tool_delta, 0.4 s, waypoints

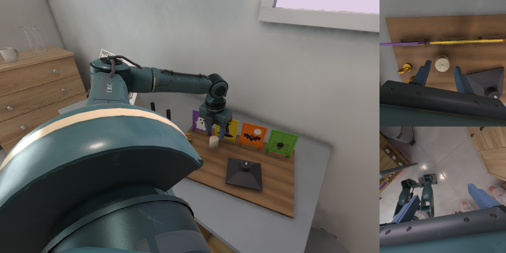R 371 186 -296, 0 100 0, 44 0 -90, 110. L 97 452 559, 8 99 11, 77 1 -64, 52. Base. Head 64 37. Camera 1329, 0 60 80, 100 0 0

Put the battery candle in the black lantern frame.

R500500500 L497500523 B500500500 E499500
